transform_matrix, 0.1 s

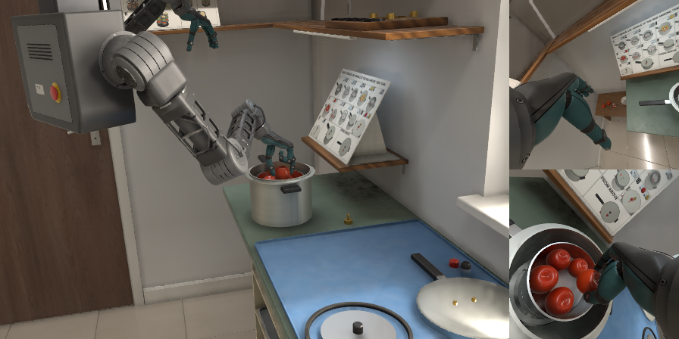R 572 -123 173, -11 -18 -98, 86 -51 -1, 29, tips 14 16 124, 16 75 125, 7 45 63, -10 43 55. L 579 264 563, 0 0 -100, -100 0 0, 96, tips 15 12 123, 21 -106 124, 4 -106 125, -13 -107 122. Base. Camera -531 -1239 687, 63 71 -31, 74 -67 -6
right matrix: 0.493 0.863 -0.110 0.572 0.845 -0.505 -0.176 -0.123 -0.207 -0.006 -0.978 0.173; gripper: 0.029; thumb: 0.014 0.016 0.124; index: 0.016 0.075 0.125; middle: 0.007 0.045 0.063; ring: -0.010 0.043 0.055
left matrix: 0.000 -1.000 0.000 0.579 -1.000 0.000 0.000 0.264 0.000 0.000 -1.000 0.563; gripper: 0.096; thumb: 0.015 0.012 0.123; index: 0.021 -0.106 0.124; middle: 0.004 -0.106 0.125; ring: -0.013 -0.107 0.122
base: 0.000 0.000 0.000

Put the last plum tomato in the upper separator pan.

right matrix: 0.493 0.863 -0.109 0.572 0.845 -0.505 -0.175 -0.126 -0.206 -0.006 -0.979 0.168; gripper: 0.014; thumb: 0.015 0.027 0.122; index: 0.016 0.063 0.123; middle: 0.007 0.044 0.063; ring: -0.010 0.043 0.056
left matrix: 0.000 -1.000 0.000 0.579 -1.000 0.000 0.000 0.264 0.000 0.000 -1.000 0.562
